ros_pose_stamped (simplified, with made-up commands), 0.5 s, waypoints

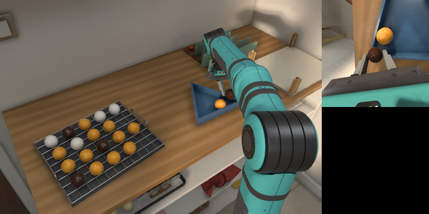R 544 -347 73, -36 -22 -91, 78 47 -42, 42. Camera -27 336 781, 62 -38 -69, -51 -86 2
pose: {position: {x: 0.5444, y: -0.3473, z: 0.0734}, orientation: {x: -0.480, y: -0.850, z: 0.188, w: 0.107}}
gripper: {position: 0.0421}

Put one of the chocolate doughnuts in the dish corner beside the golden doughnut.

pose: {position: {x: 0.5436, y: -0.3471, z: 0.0391}, orientation: {x: -0.480, y: -0.850, z: 0.188, w: 0.108}}
gripper: {position: 0.0416}
